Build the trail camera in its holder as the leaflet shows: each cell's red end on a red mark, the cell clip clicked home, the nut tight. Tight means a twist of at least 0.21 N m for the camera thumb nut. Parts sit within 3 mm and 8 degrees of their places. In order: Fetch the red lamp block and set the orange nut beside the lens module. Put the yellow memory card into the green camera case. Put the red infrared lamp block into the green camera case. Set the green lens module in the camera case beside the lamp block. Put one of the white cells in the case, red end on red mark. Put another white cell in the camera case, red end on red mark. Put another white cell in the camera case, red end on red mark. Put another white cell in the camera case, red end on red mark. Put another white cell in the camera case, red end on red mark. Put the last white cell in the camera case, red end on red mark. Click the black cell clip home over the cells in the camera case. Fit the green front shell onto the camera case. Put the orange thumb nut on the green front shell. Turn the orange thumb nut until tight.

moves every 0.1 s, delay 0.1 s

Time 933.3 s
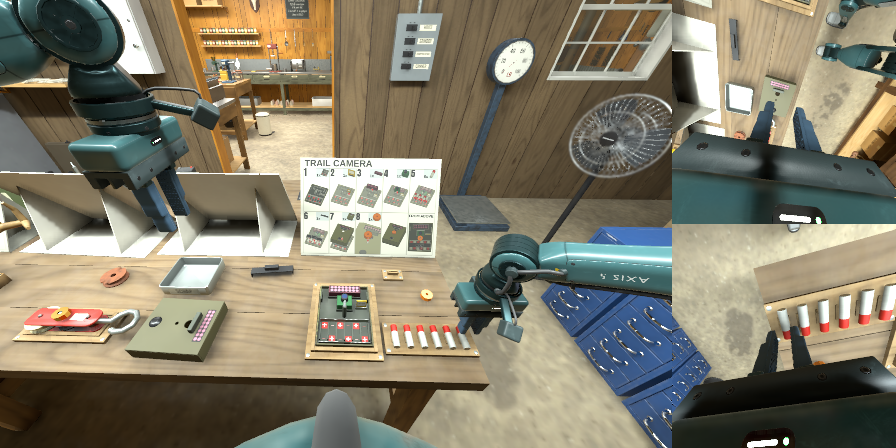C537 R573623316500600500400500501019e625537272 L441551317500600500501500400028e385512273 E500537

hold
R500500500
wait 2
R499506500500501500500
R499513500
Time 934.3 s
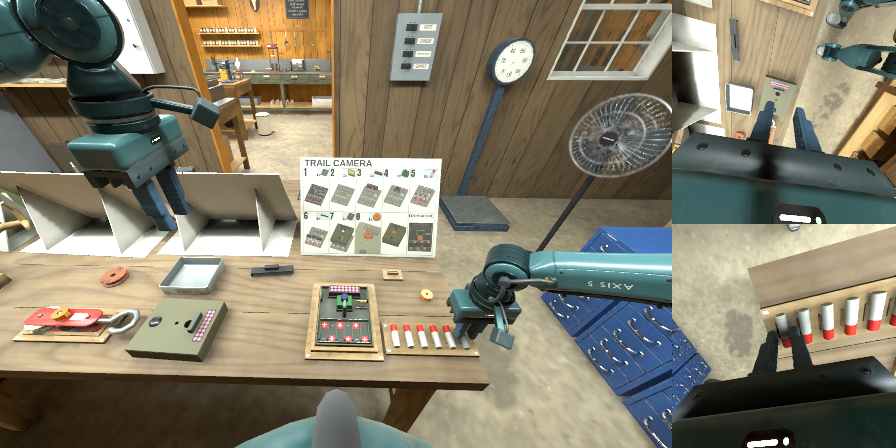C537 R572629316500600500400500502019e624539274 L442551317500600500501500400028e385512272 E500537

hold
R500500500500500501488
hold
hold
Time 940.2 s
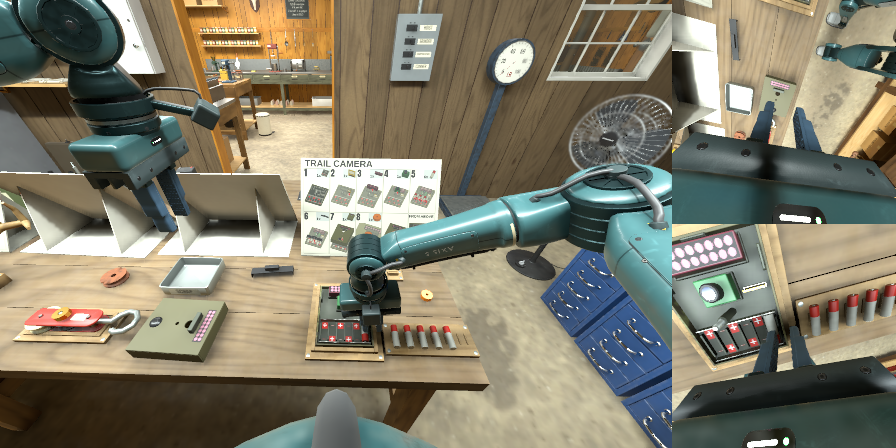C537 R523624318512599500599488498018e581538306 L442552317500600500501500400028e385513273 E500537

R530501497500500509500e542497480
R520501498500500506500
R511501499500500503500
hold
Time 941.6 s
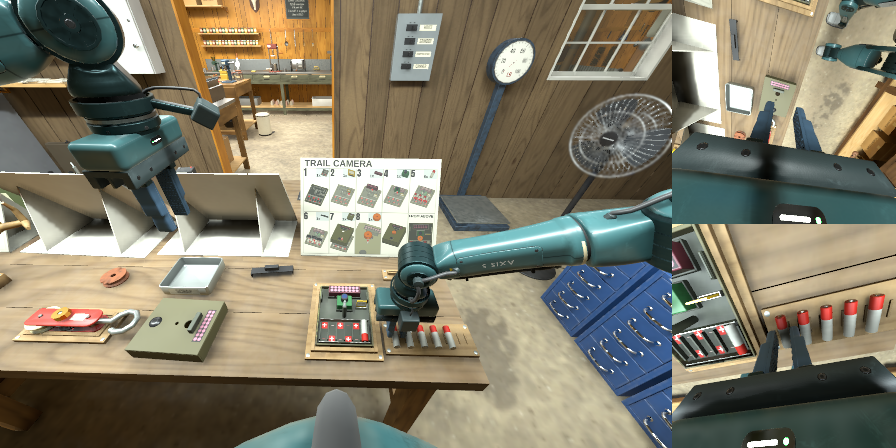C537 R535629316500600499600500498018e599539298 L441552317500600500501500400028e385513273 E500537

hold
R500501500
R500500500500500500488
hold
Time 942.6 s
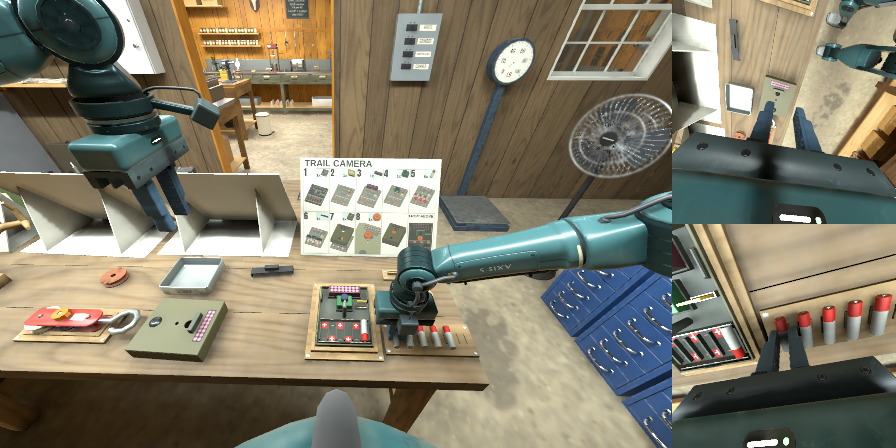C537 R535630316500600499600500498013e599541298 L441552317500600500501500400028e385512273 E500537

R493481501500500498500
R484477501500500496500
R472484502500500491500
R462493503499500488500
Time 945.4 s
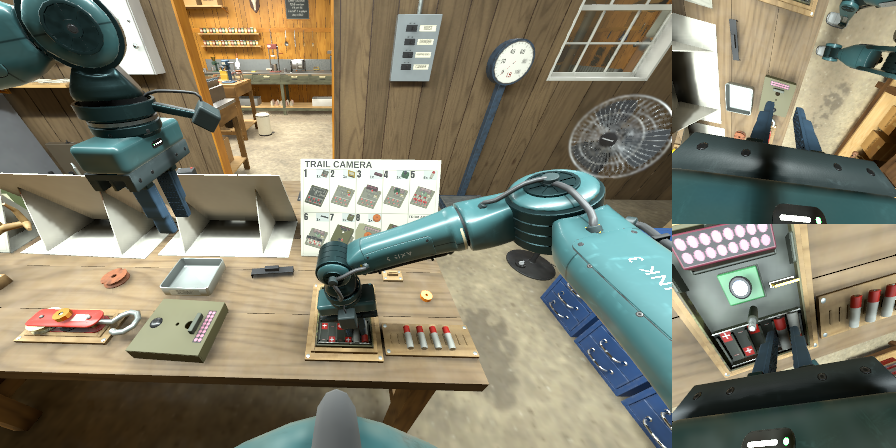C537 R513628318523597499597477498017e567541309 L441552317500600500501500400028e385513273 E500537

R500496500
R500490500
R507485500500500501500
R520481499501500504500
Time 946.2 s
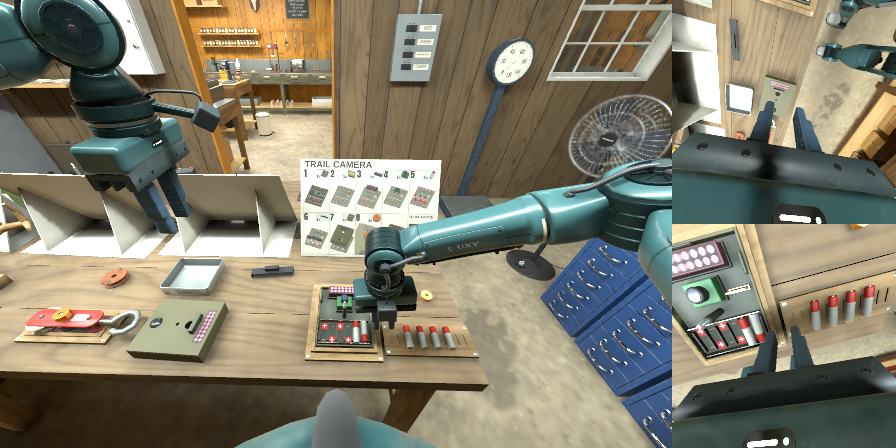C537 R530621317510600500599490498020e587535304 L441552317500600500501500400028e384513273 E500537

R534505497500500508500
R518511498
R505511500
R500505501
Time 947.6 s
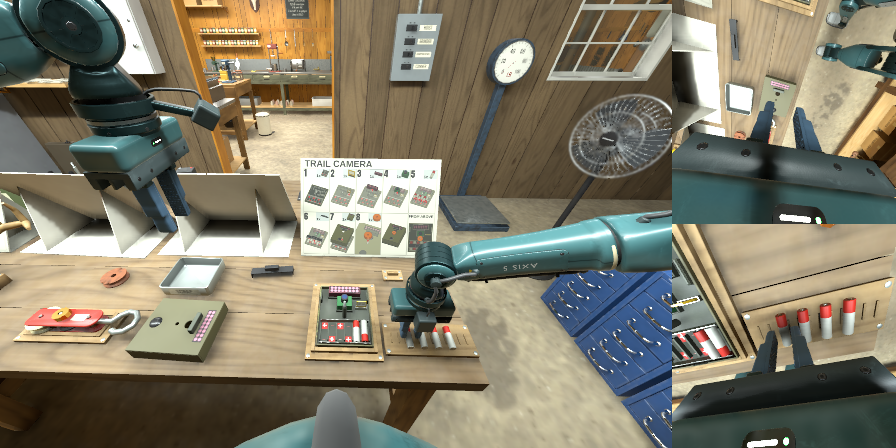C537 R542628316500600500600500498020e605539294 L442552317500600500501500400028e385513273 E500537

R500504500
hold
hold
R500500500500500500486
hold
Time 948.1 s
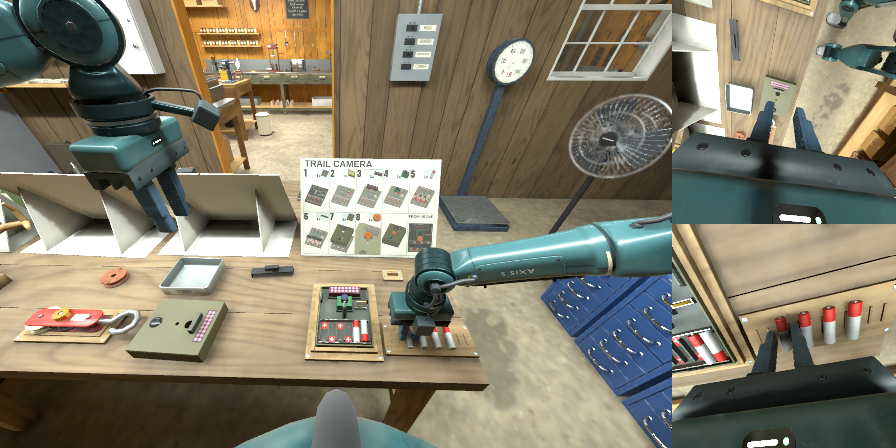C537 R542631316500600500600500498020e605540294 L442552317500600500501500400028e385513273 E500537

hold
hold
hold
hold
R499494500
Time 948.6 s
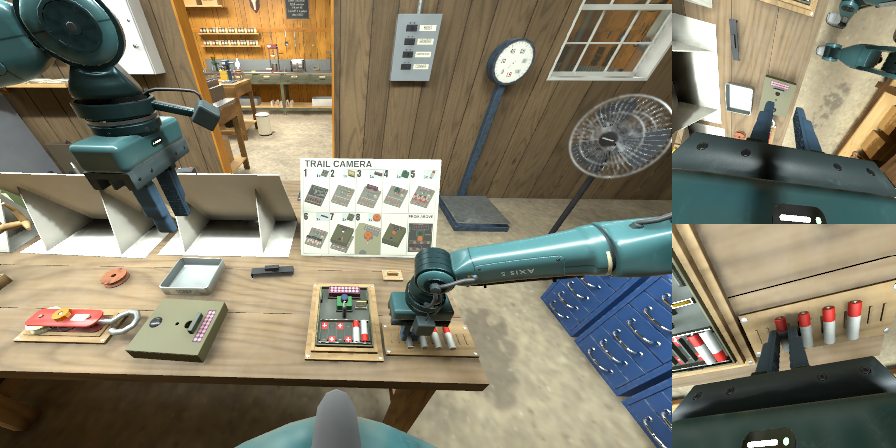C537 R542631316500600500600500498013e605540294 L441552317500600500501500400028e385513273 E500537

R498487500500502500500
R495482500500509500500
R490481501500518501500
R487486502500529503500
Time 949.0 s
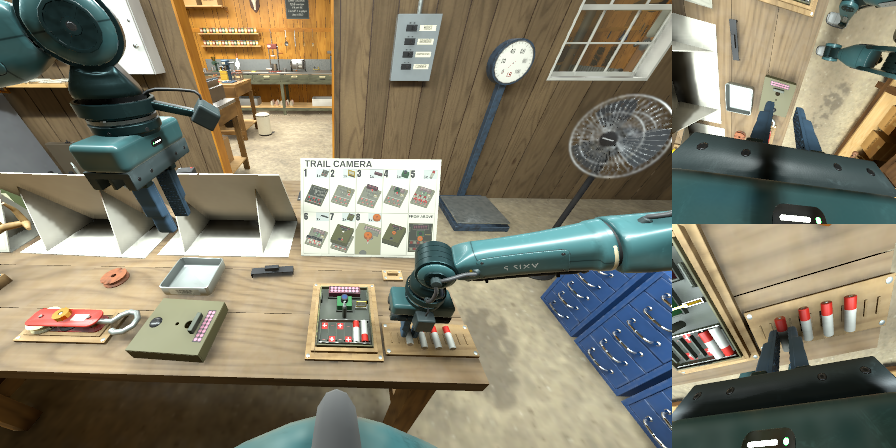C537 R541626316500600501600501492013e605538294 L441552317500600500501500400028e385513273 E500537

R487493501500538503500
R486498501501542503500e495501504
R484499502503542503500e492500506
R483499502503542503500e490502507
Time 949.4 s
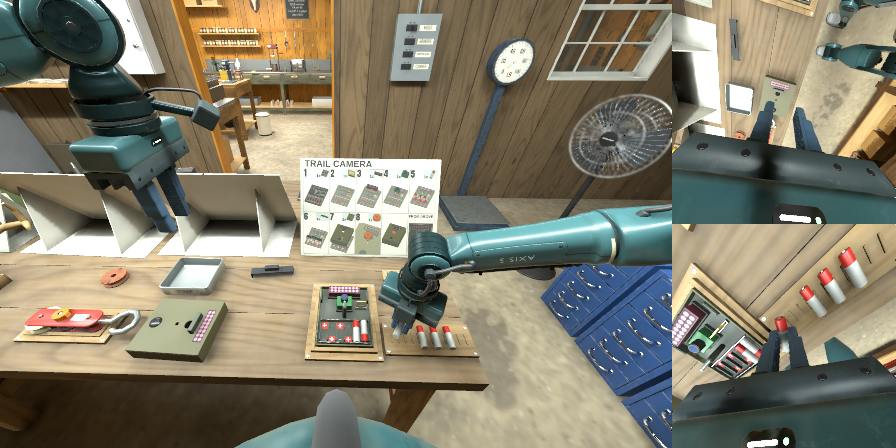C537 R535622317496600503581505442013e603537295 L441552317500600500501500400028e385513273 E500537

R483500502503543503500
R485500503503543502500
R485499503503543501500
R485500502503543500500
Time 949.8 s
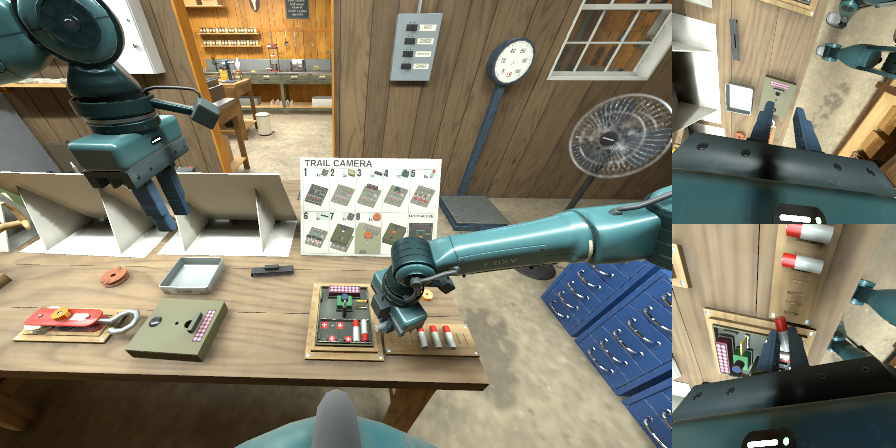C537 R528621318497599511529511405013e598539299 L441551317500600500501500400028e385512273 E500537

R485500502504543499500
R485500501503542499500e473504512
R485500501503543499500
R486500501503543498500
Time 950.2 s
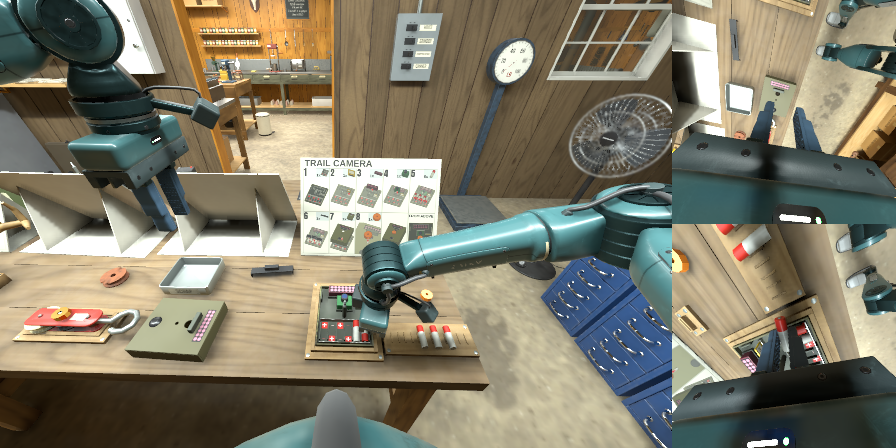C537 R521621319506599515466516407013e588542304 L442551317500600500501500400028e385512273 E500537

R486500500503543497500
R485499500502542497500
R485500499501542497500
R486500499501541497500
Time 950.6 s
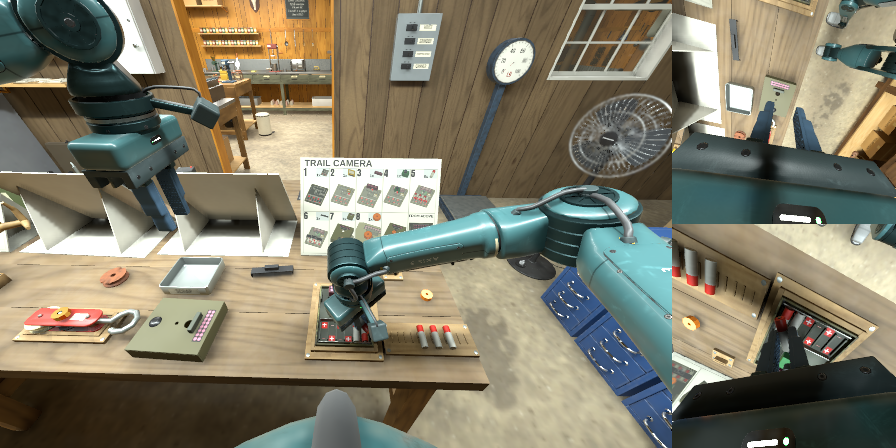C537 R515621319519598511417522448013e575545307 L442551317500600500501500400028e385512273 E500537

R487500499501537497500
R490503499500526498500
R495505500500514499500
hold
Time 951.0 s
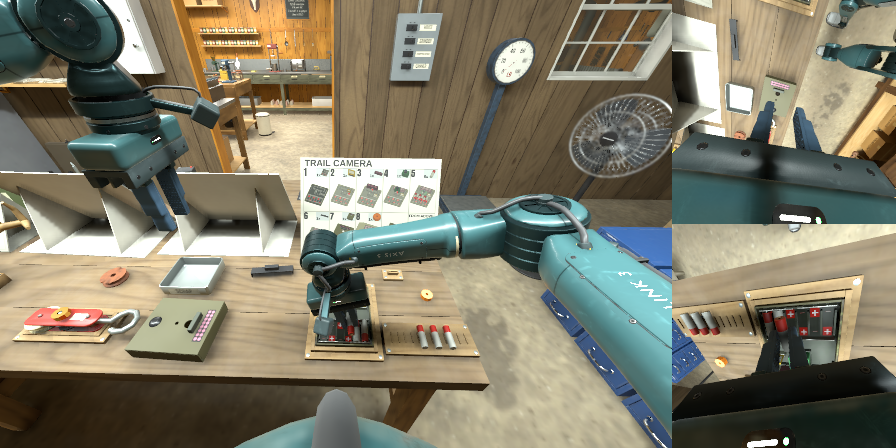C537 R509621318526596499404526497013e566549309 L442551317500600500501500400028e385512273 E500537

R500501500500501500500
hold
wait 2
R499503501501500500500
R499507501
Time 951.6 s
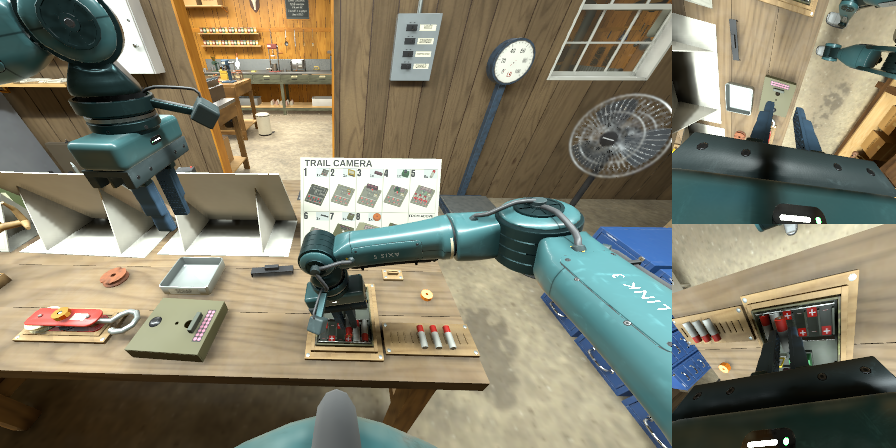C537 R509622318527596498404527502013e566550309 L442551317500600500501500400028e385512273 E500537

R500509501501500500500
R500509500
R500508500
R500507500
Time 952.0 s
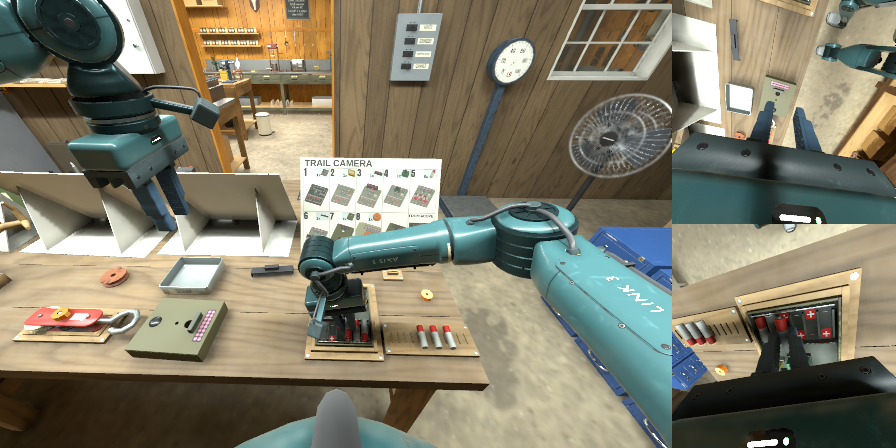C537 R508626319527596499404527503013e565552308 L441551317500600500501500400028e385512273 E500537

R500504500
hold
hold
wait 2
R500500500500500500510
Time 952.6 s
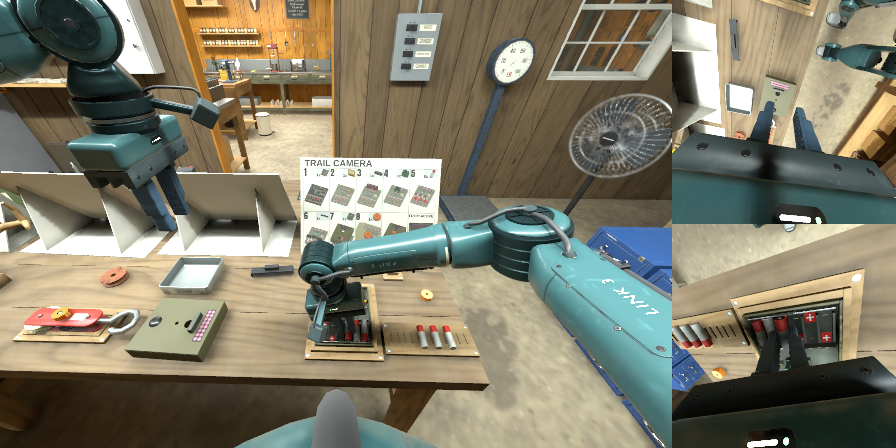C537 R508628319527596499404527503013e565553308 L441551317500600500501500400028e385512273 E500537

R500500500500500500504
hold
hold
hold
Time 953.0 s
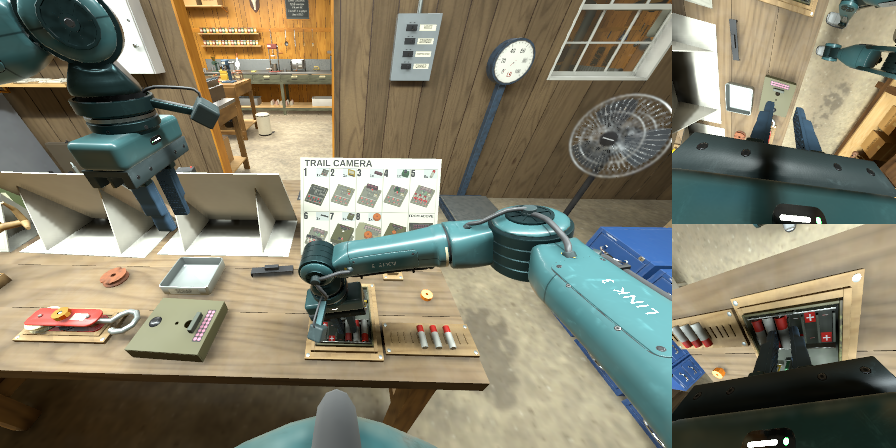C537 R508628319527596499404527503017e565553308 L441551317500600500501500400028e385512273 E500537

hold
R500496500
R500490500
R507484499500500501500
R520481498500500504500
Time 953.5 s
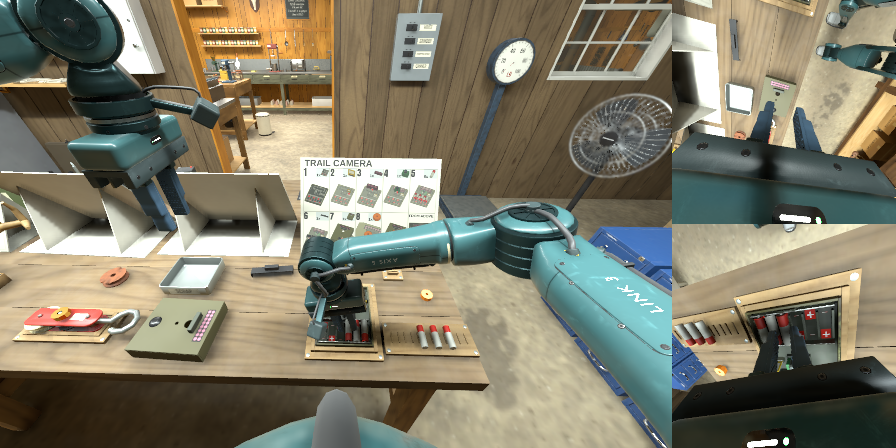C537 R509625319526597499404526502017e565551308 L442551317500600500501500400028e385512273 E500537

R534484498500500506503e545485493
R546493497500500508500
R552499496500500510500
R554501496500500510500
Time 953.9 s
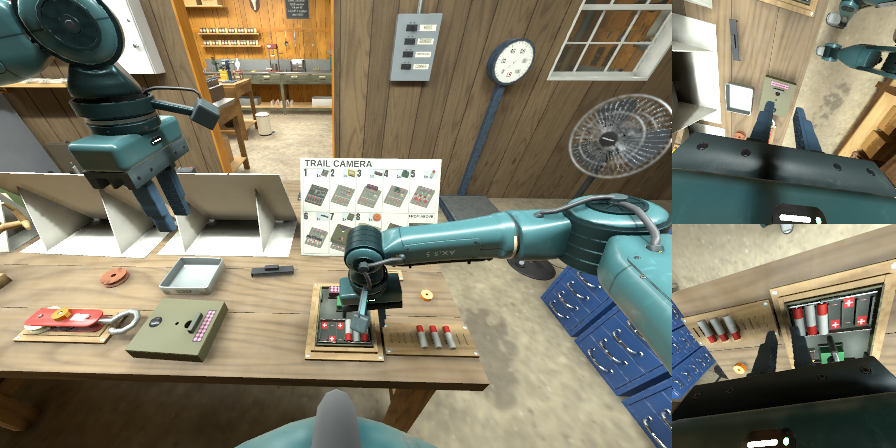C537 R525620318516599500401516503020e584547305 L441552317500600500501500400028e385513273 E500537

R551501496500500509500
R547502496501500509500
R535505497500500507500
R518510499
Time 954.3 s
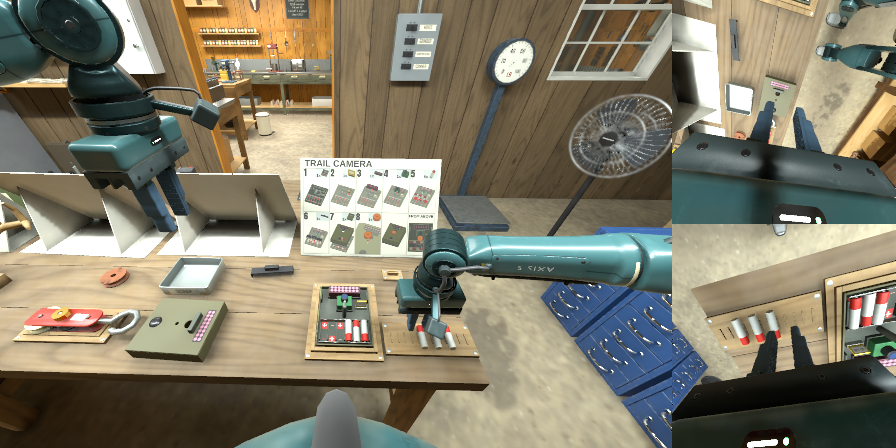C537 R547621316501600501400501503020e611546289 L441552317500600500501500400028e385513273 E500537

R505511501500500500500
hold
R500501500
hold
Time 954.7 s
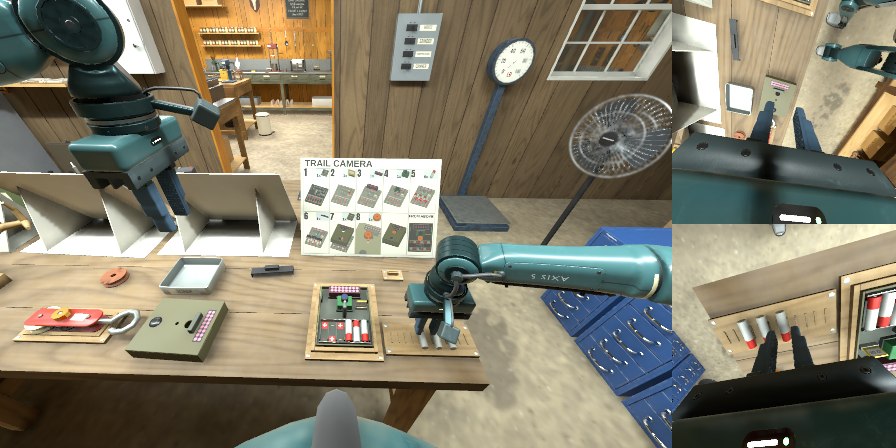C537 R550624316500600500400500502020e615548285 L441552317500600500501500400028e385513272 E500537

hold
hold
R500503501
R500507501
R500511501
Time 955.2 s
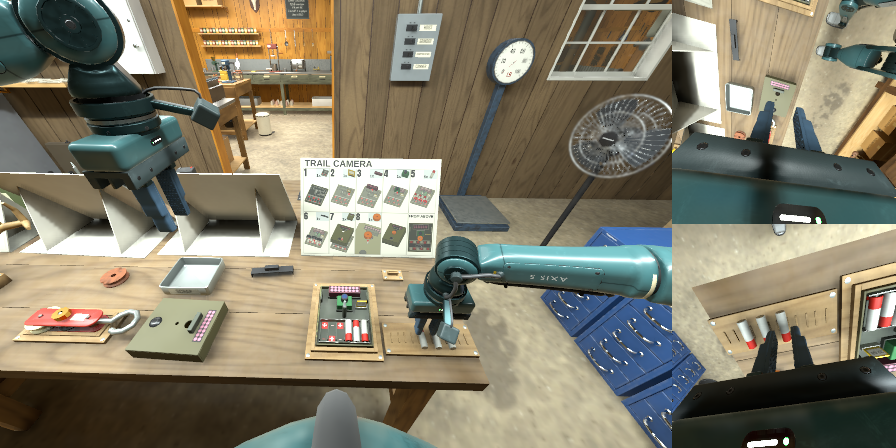C537 R550625316500600500400500502020e615548285 L442552317500600500501500400028e385513273 E500537

R500513501
R501512501
R501508500
R500504500
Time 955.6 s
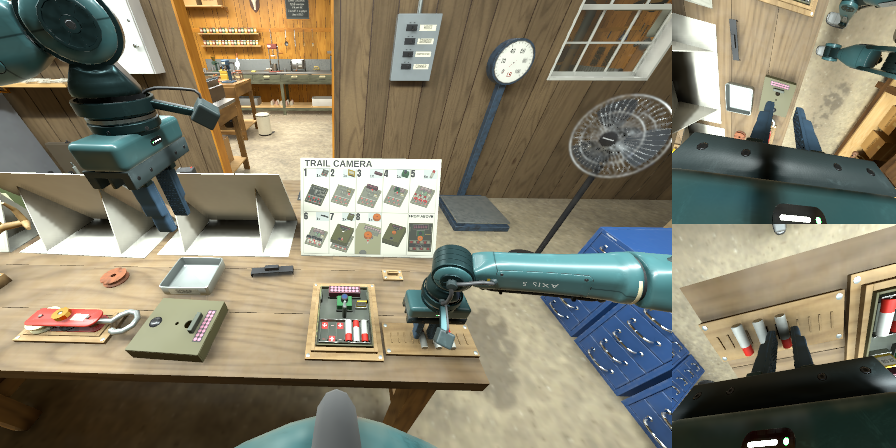C537 R550630316500600500400500502020e614550285 L442552317500600500501500400028e385513273 E500537

hold
hold
R500500500499500500486
hold
hold
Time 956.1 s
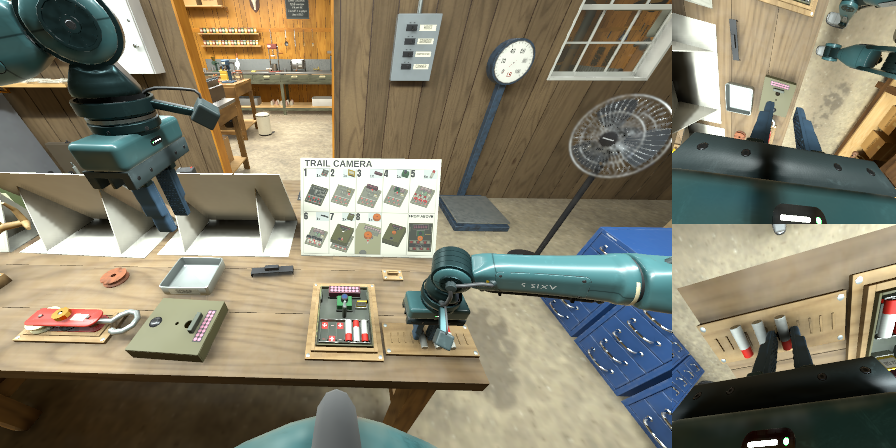C537 R550630316500600500400500502015e613551286 L442552317500600500501500400028e385513273 E500537

hold
hold
hold
R500494500e500494501
R500487500
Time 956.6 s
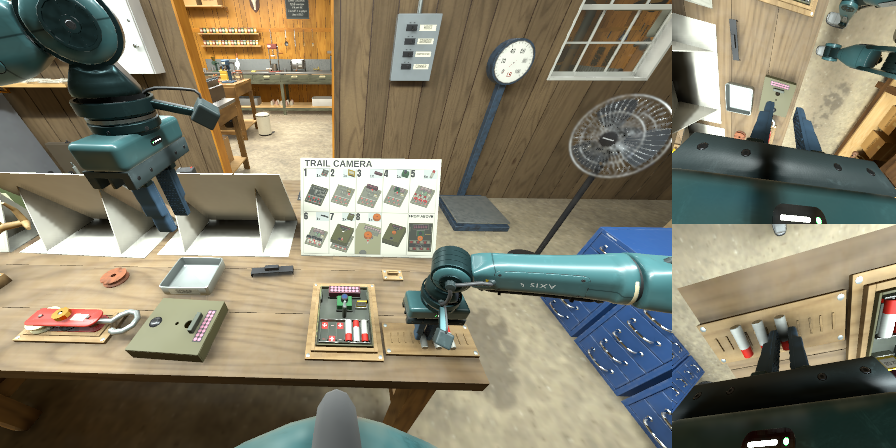C537 R550630316500600499400500502013e613551286 L441552317500600500501500400028e385513273 E500537

R500476500
R499466500
R493459500
R485458501500500499500
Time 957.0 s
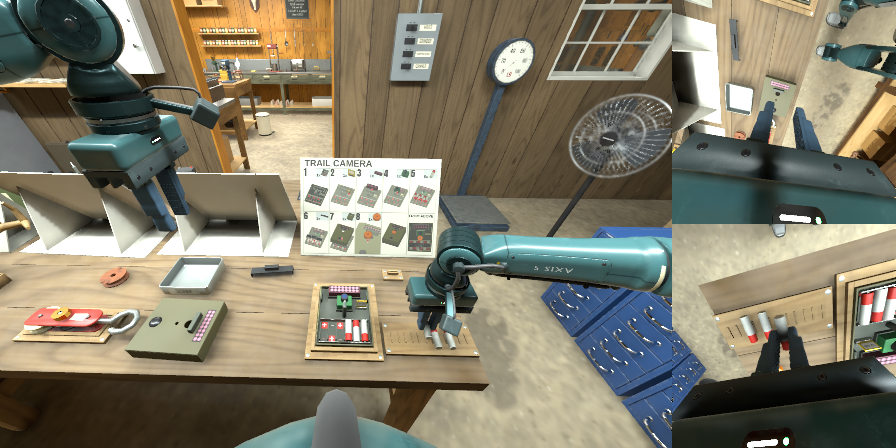C537 R549618316500600500400500503013e615546285 L441551317500600500501500400028e385512273 E500537

R471469502500500496500e475484524 Le500500500
R459483503499500493500e459488535
R453493503499500492500e449494537
R452498503500500493500e446496532
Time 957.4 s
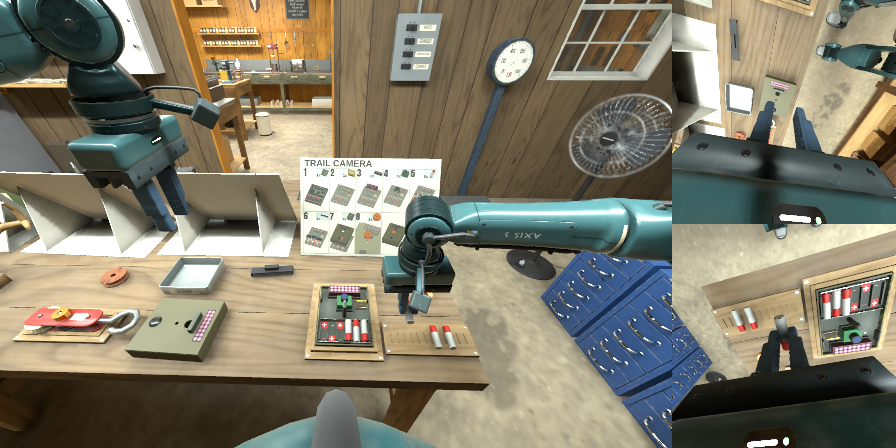C537 R535606317507600499400507503013e604539294 L442551317500600500501500400028e385512273 E500537

R452500503500500494500
R452502503500500494500
R455511503500500493500
R461521502500500494500
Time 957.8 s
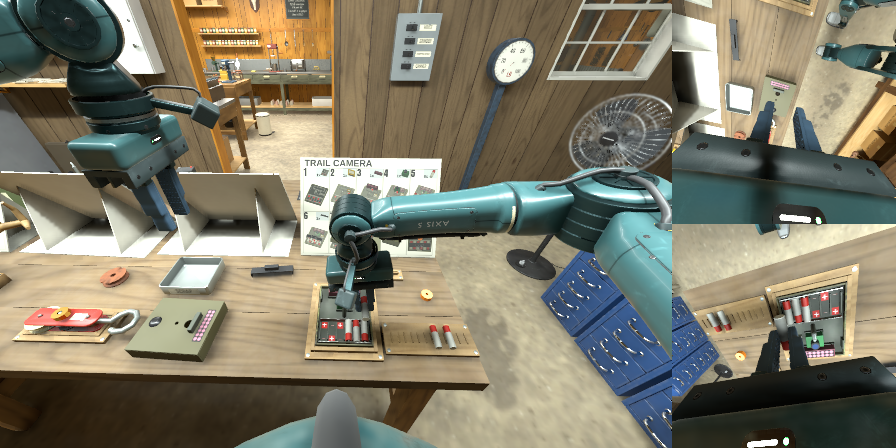C537 R513607319518598499402518503013e580539306 L442551317500600500501500400028e385512273 E500537

R475529501500500497500
R488533501
R497527501
R500517500
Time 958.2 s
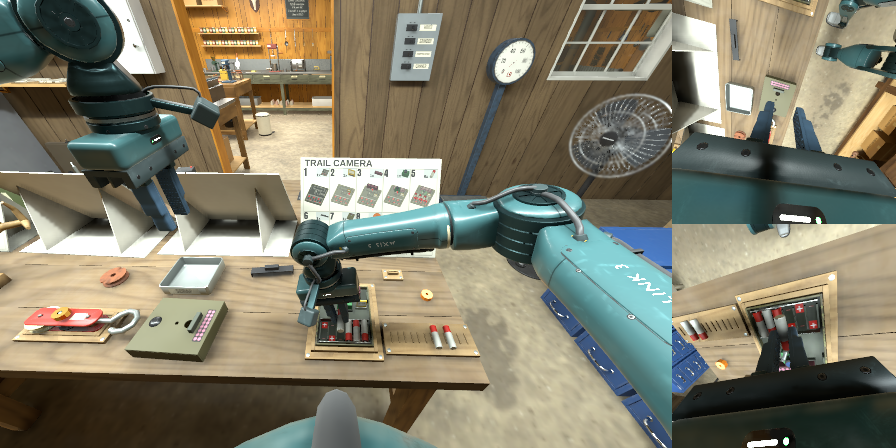C537 R504619319523597498403523503013e563545309 L442551317500600500501500400028e385512273 E500537

R500507500
R500502500
hold
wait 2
R500503500
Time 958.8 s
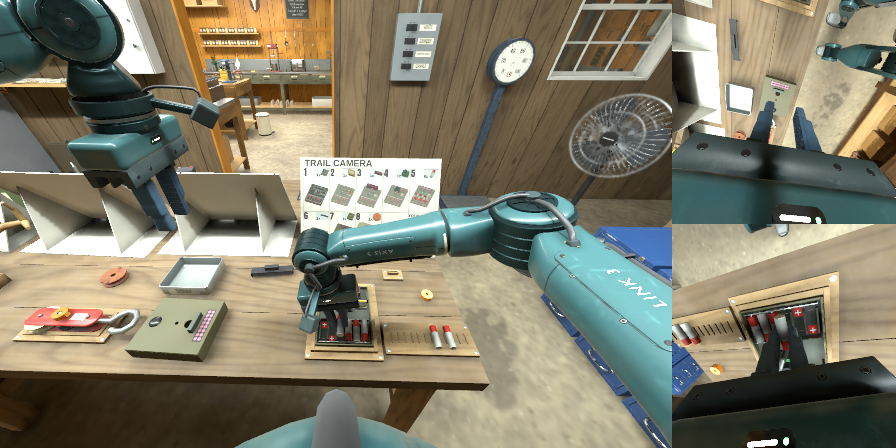C537 R504622319522597499403522503013e563548309 L441551317500600500501500400028e385512273 E500537

R500506500499500499500
R500509500
R500509500
R500508500
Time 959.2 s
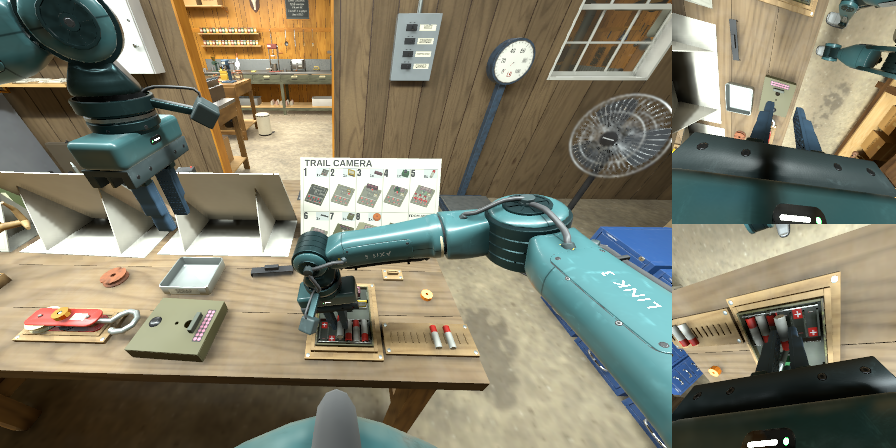C537 R504625319523597498403523502013e562549309 L441551317500600500501500400028e385512273 E500537

R500507500
hold
hold
hold
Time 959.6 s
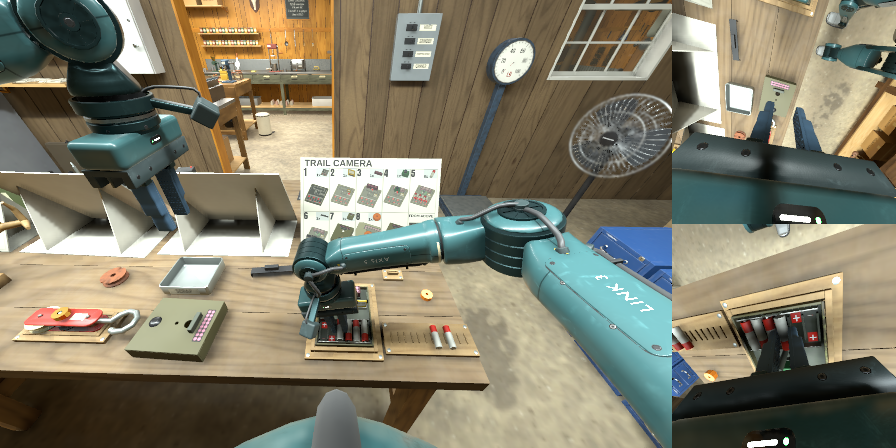C537 R504628319523597498403523502013e562551309 L441551317500600500501500400028e385512273 E500537

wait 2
R501500500500500500510
R501500500500500500504
R500500500
hold
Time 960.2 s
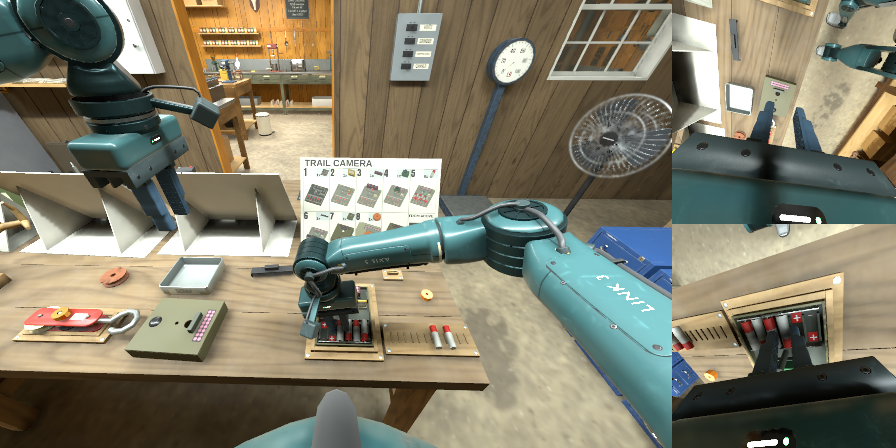C537 R504627319523597498403523502022e562551309 L441551317500600500501500400028e385512273 E500537

R500497500
R500490500
R507484500500500501500
R519480499500500502500
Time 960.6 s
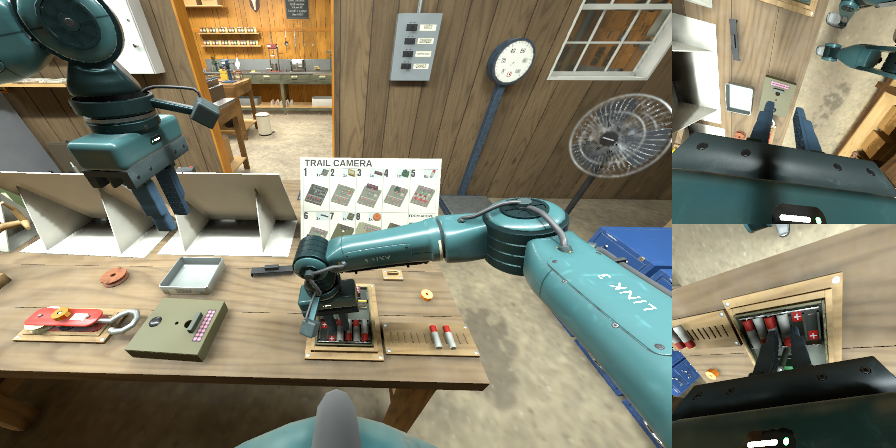C537 R504625319523597498403523502017e562550309 L441551317500600500501500400028e385512272 E500537

R533484498501500504503
R546493498501500506500
R553499497500499506500
R554500497500499506500
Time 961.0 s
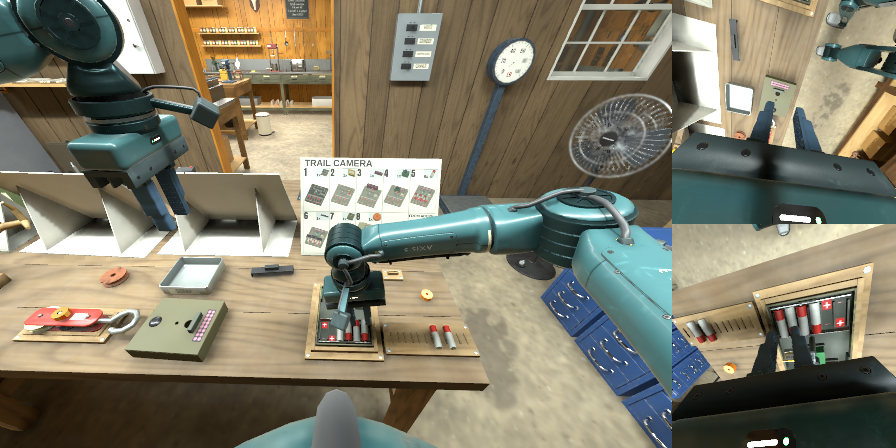C537 R518619319517599499402517503020e580545306 L442551317500600500501500400028e385512273 E500537

R554500497500500507500
R554500497500500507500e555495464
R551501497500500506500
R547502497500500506500
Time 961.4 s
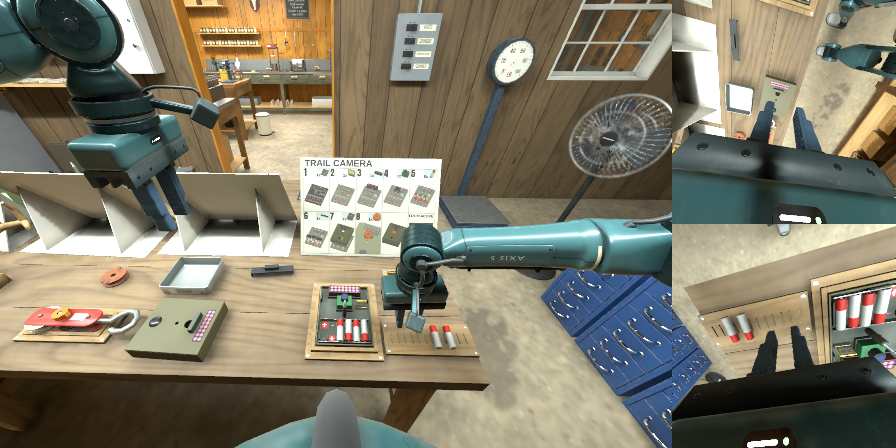C537 R542619317506600500400506502020e606544293 L441552317500600500501500400028e385513272 E500537

R535506498500500504500
R518510499
R505510500
R501505501
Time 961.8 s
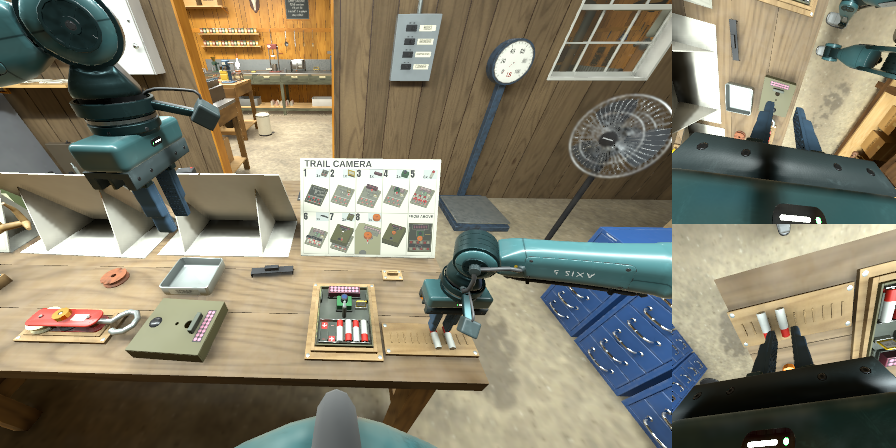C537 R557622316500600500400500502020e619545281 L441552317500600500501500400028e384513273 E500537

hold
hold
hold
hold
R499504500
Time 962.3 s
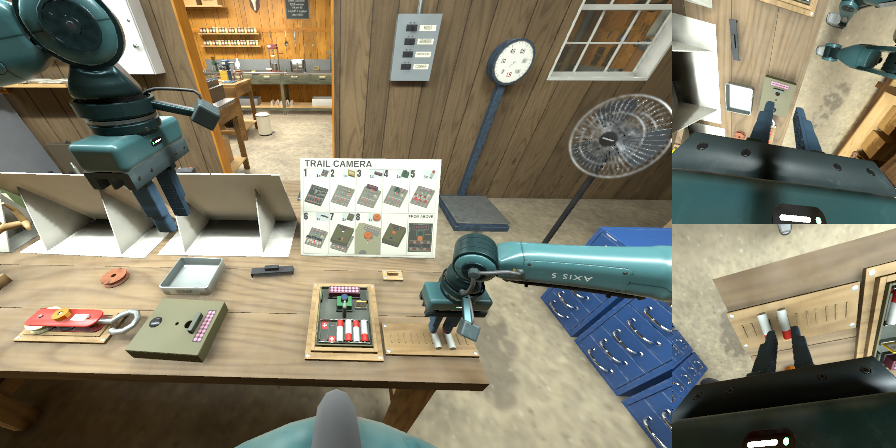C537 R557623316501600500400501502020e619545281 L441552317500600500501500400028e385513273 E500537

R499507499
R500511499500501501500
R500514500
R500512500
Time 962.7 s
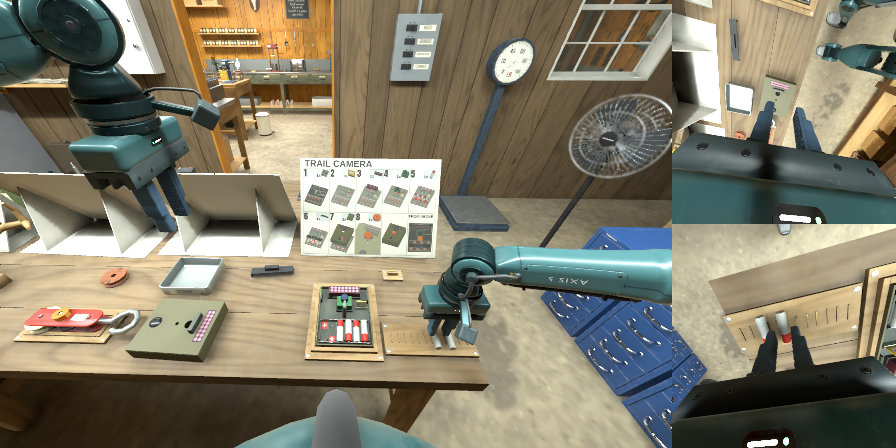C537 R557626316500600500400500502020e618547281 L442552317500600500501500400028e385513273 E500537

R499508499
R500504500
hold
hold
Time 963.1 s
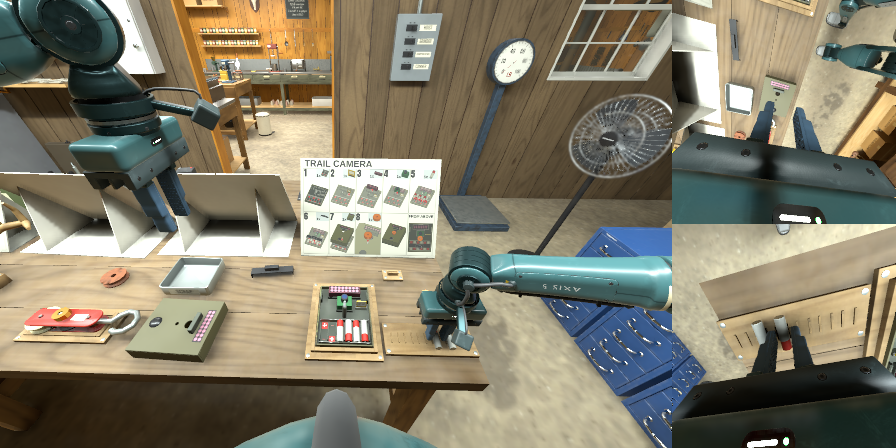C537 R557630316500600500400500503020e618548281 L442552317500600500501500400028e385513273 E500537

R500500500500500500486
hold
hold
hold
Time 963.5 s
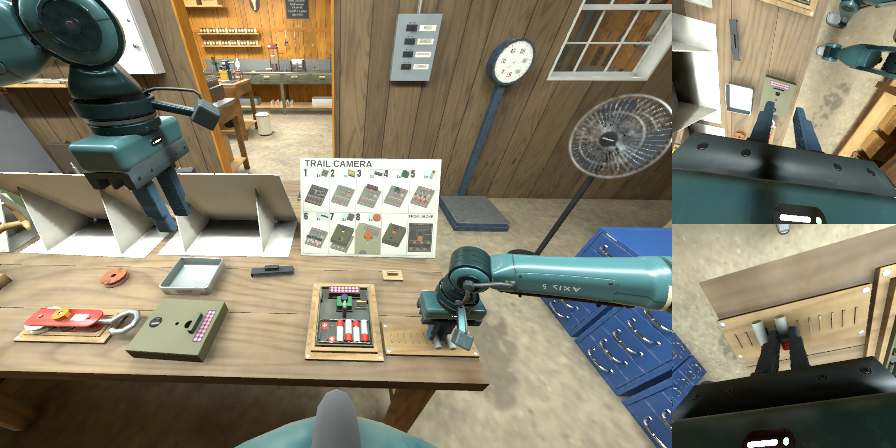C537 R557630316500600500400500503014e618548281 L442552317500600500501500400028e385513273 E500537

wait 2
R500494500
R498487500500498500500
R493481500500491501500
R486480500500482501500e495490507
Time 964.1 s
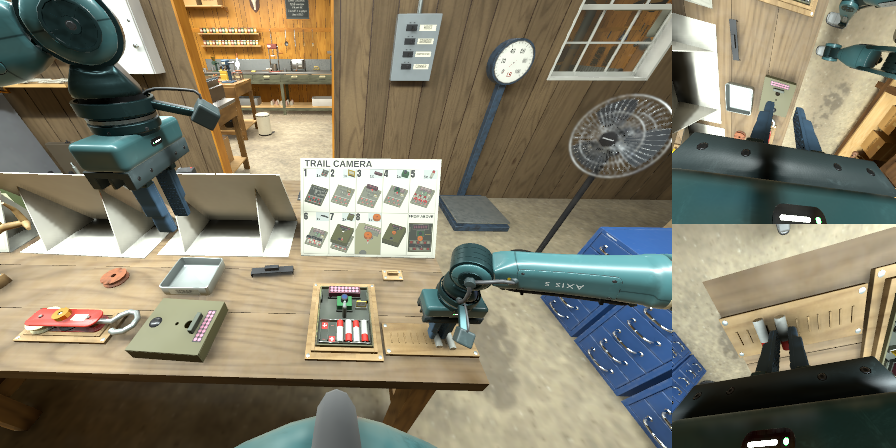C537 R557628316500600500400500501013e618547281 L441552317500600500501500400028e385513273 E500537

R479486501500471502500e491490512
R475493501499462503500
R473498501498458503500
R473500500498458503500
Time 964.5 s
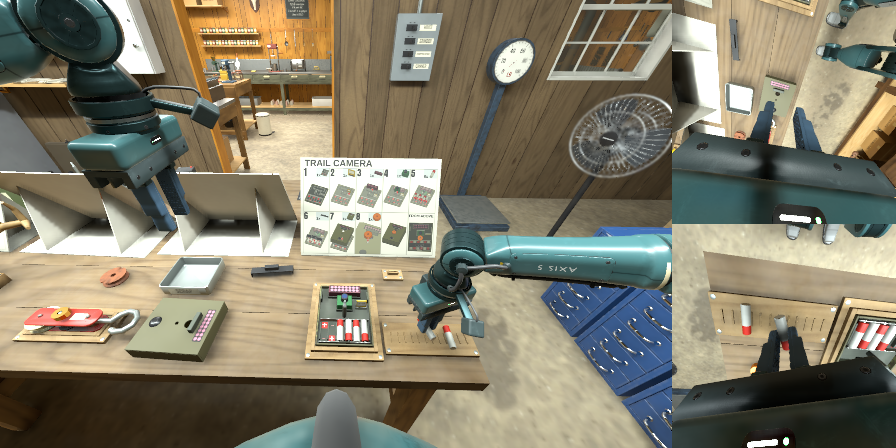C537 R549621316497600498408497460013e614544286 L442551317500600500501500400028e385512273 E500537

R472500500498458503500
R472499500497458503500
R473500501497457502500e473499520
R473500501497457501500
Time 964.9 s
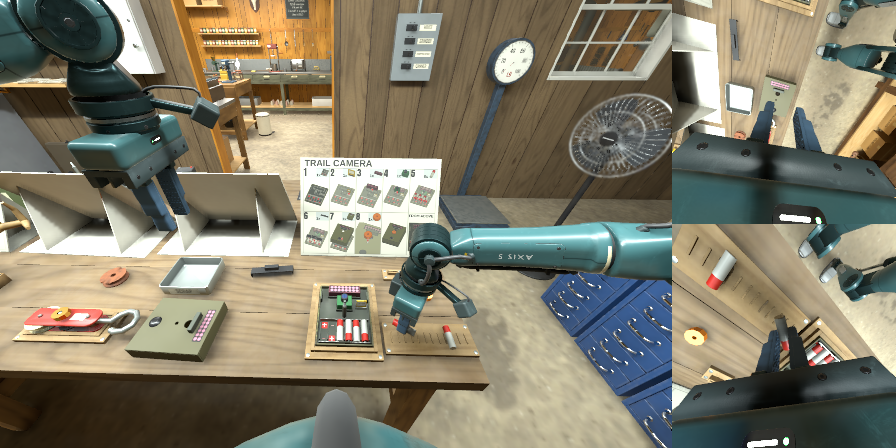C537 R536621316496600491451490413013e605545294 L442551317500600500501500400028e385512273 E500537

R473499500497458500500
R473500500497458500500
R474500501497457500500
R474500501497457499500
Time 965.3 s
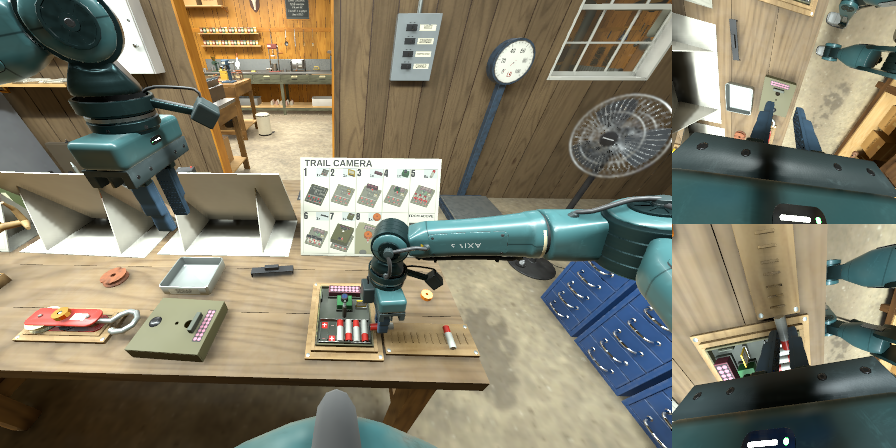C537 R524621317503599486514485402013e591545302 L442551317500600500501500400028e385512273 E500537

R474500502498458498500
R474499502498458498500
R475499503498457498500e462494508
R475500503499458498500e461496506
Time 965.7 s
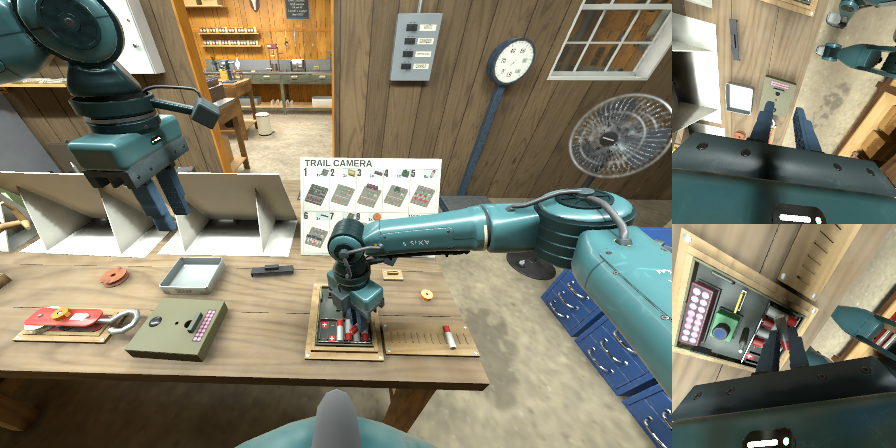C537 R513621317516598487570480432013e574546308 L442551317500600500501500400028e385512273 E500537

R475500503500459497500e466499503
R477501503500463497500e469498502
R484503502500475498500 Le501500499
R492505501500487499500
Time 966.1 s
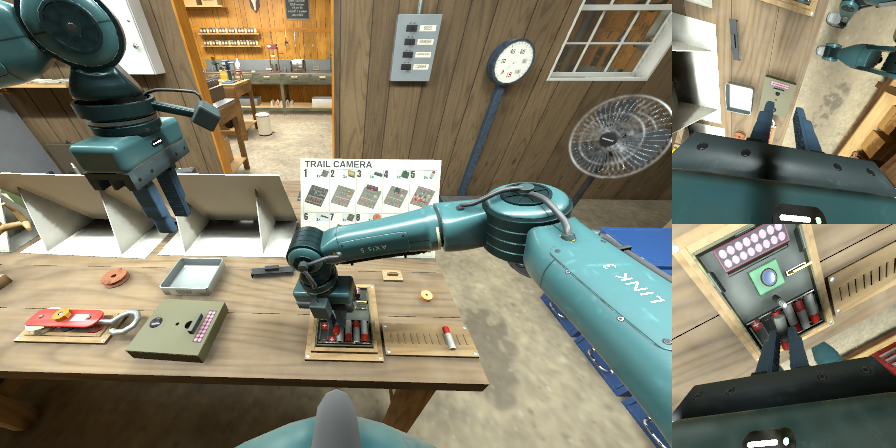C537 R502621319525597498596475485013e558544309 L441551317500600500501500400028e385512273 E500537

R497503501500495500500
hold
hold
R500500500
